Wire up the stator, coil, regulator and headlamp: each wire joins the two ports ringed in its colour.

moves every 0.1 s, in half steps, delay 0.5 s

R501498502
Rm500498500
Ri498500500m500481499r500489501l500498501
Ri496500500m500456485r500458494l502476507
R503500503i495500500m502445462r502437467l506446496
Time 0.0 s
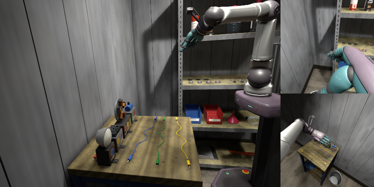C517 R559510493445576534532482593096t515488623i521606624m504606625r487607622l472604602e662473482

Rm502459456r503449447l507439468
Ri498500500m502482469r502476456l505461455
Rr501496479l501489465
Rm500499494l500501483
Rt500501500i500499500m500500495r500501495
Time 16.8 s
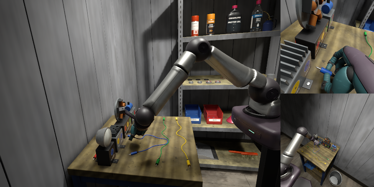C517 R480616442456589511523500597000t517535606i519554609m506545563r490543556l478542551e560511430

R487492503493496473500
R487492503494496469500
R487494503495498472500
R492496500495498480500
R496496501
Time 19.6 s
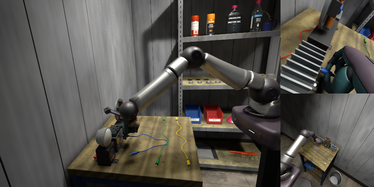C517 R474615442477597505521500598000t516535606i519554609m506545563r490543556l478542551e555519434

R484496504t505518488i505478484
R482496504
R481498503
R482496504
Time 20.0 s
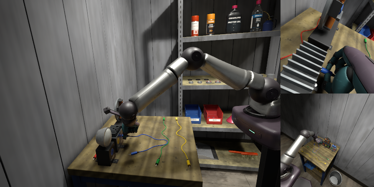C517 R473615442477597505521500598000t516535606i519555609m506545563r490543556l478542551e555520434

R479496502
hold
hold
hold
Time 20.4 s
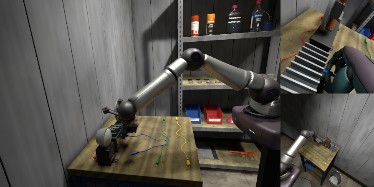C517 R472615443477597505521500598000t516535606i519555609m506545563r490543556l478542551e554521434

R493498502e500498492
R502498501
R506498500
R509498498
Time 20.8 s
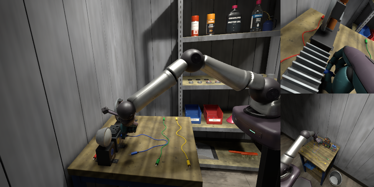C517 R472615443477597506522500598000t514535606i519555609m506545563r490543556l478542551e554522434

R509498498
Rt504519487i505478483
hold
hold
R504498499t501510495i502488493
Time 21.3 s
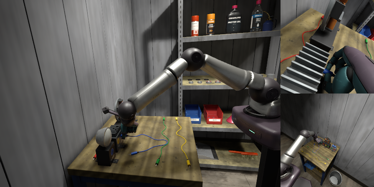C517 R472615443476597506521500598000t515535606i519555609m506545563r490543556l478542551e554521433

R502498501t500500499i500499500
R502498501t500498500i499502500
R502496501t500499500i499500500
R508490500500498500500t500498500i500501499
R515480498501494502500
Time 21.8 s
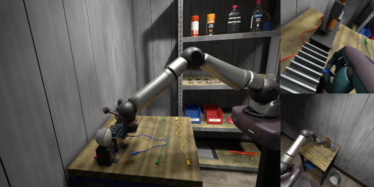C517 R472615443476597505521500598000t517535606i519554609m506545563r490543556l478542551e555520433

R524470488502488507500t500491500i499511498m500499504r500498504l500499503
R535466478501484511500t501495500i499508499m500499506r500499503
R545470458501478513500i499508499m500500506r500498507l501498506
R553478442500474515500t501500500m500500506r500500504l500499503
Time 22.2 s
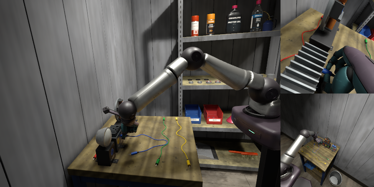C517 R473614443476597505521500598003t516533606i518557610m506545563r490543556l478542551e555520433

R554496425500472516500m500500506r500500504l500500503
R551516419500472516500r500500502l500500502
R541536426500474516500r500500502
R531548440498474514500r500500502
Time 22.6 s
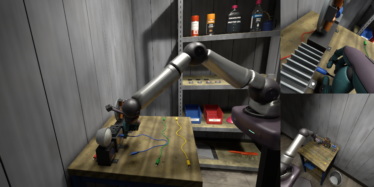C517 R475611441473596505516499599013t516527607i518565608m506544566r490542558l478541553e558514433

R519552462499478512500r500500502l501500501
R510552478497480510500r500499501
R504542493498486508500r500499501
R502530499498490506500l500499501
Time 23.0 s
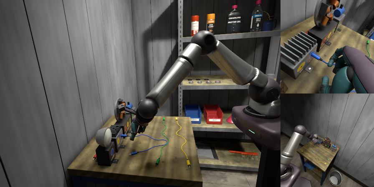C517 R483609430464593500500500600014t517527607i517567608m506544573r490541563l478540557e565504430

R502514501499494504500
hold
R501500502
hold
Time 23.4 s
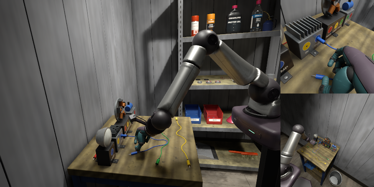C517 R487617421458590495487500599014t517527607i517567608m506544574r490541566l479540559e564505425

hold
hold
hold
R501498504
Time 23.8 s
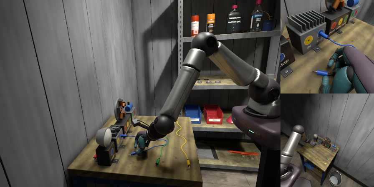C517 R487621420456589492482500598014t517527607i517567608m506544574r490540566l478539560e563506424

hold
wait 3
R496508499499502502500
R490516497
R490522497
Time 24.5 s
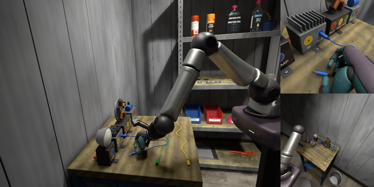C517 R487621421456589492482500598014t517527607i517567608m506544574r490540566l478539560e563506425

R494522498502502501500t500502500i500499500
R500516500t500505498i500495498m500500499r500500499l501500499
R502512501t500505500i500495500m500500501r499500500l501500500
R501508502i500495500m500500501r499500500
Ri500496501m500500501r500500501
R501504502i501495500
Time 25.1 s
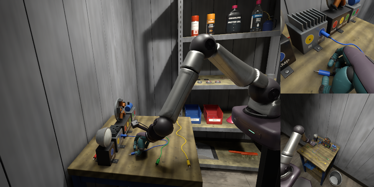C517 R485623420455589492483500599014t517527607i517567608m506544574r490540566l478539560e562508424

R501506502t500502500i501495500
Rt500503500i501495500
R501502502t499504500i500495500
R501498502t499503499i500497498r500500499
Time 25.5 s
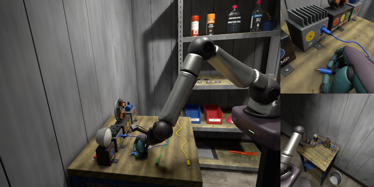C517 R485626420455589493484499599007t518531606i518563608m506543574r490540566l479539559e560510423

R502492501498502499500t501511494i502489493m500500497r500500497l500500498
R502474499498506499500t502518489i504483488l500500497
R498452493500514500500t502518489m500500497r500500497l501500497
R487432478500522500500t501515492i503486492m500500497r500500497l501501497
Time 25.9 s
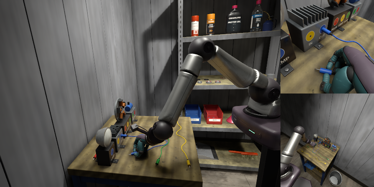C517 R485626420455589493484499599003t518533606i519558608m506543574r490540567l479539560e560511423

R475428462500532500500t500510495i502490495m500500497r500500497
R459440445500536500500t500509496i502491496m500500497r500500497l500500498
R452462439500538500500m500500497r500500497l500500498
R453492446500536500500i501490495m500500497l500500498
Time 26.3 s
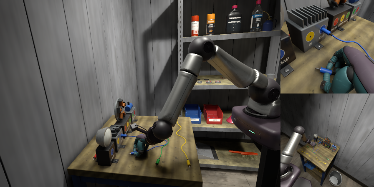C517 R485625420455589493485500599000t518535605i519556607m506544572r490540564l479539558e561510423

R461512462500532500500t501510495i501489494m500500497r500501497l500501498
R472520480500524500500t501513493i502487492m500500497l500501498
R483520493499516502500t502515491i503486491
R494512500499508502500t501511494i502489494m500501498r500501498l500501499
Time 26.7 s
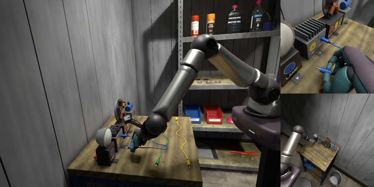C517 R481614415454589500500500600000t518535606i519556608m506544569r490540561l479540555e562509421

Rt501509495i501491495l500501499
Rm500501499r499501499
Rr499502500
hold
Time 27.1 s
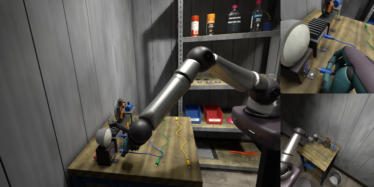C517 R474614408456589509519499598000t518535606i519556608m506544565r490541558l479540552e556520414

hold
R497496503499504496500
R491494504498506491500
R484492506497508489500
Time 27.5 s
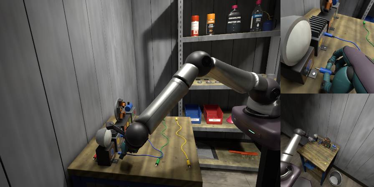C517 R473616408456589511523500597001t518535606i519556608m506545563r490541556l478542551e555523413

R481492507497506489500
R484494506
R486496505497502495500
R491498504
